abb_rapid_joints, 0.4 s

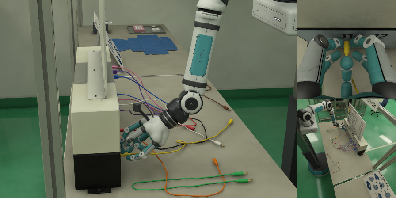R joints -33 81 85 -138 39 -48, 667 265 69, 77 -1 -64, -52 -59 -62, 29, tips 0 -25 147, 24 -8 146, 12 17 145, 13 -17 93, -20 -6 145. Torso joints 970. Base. Camera 770 1525 716, -12 -93 -35, -99 13 0
MoveAbsJ [-32.6,81.0,85.0,-138.2,39.0,-48.2], vmax, fine, tool0;
g_MoveTo 28.8;
Set_thumb [0.0,-24.8,146.8];
Set_index [23.6,-8.0,146.3];
Set_middle [12.0,17.3,144.7];
Set_ring [12.7,-17.2,93.4];
Set_little [-19.9,-5.7,144.7];
Set_torso [970.3];
Set_base [0.0,0.0,0.0];

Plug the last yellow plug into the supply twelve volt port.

MoveAbsJ [-32.8,80.2,86.1,-138.4,39.3,-47.9], vmax, fine, tool0;
g_MoveTo 29.0;
Set_thumb [0.0,-24.2,146.0];
Set_index [23.7,-8.1,146.3];
Set_middle [12.4,16.9,146.1];
Set_ring [12.5,-17.3,93.7];
Set_little [-19.3,-6.3,146.3];
Set_base [-0.2,0.1,0.0];
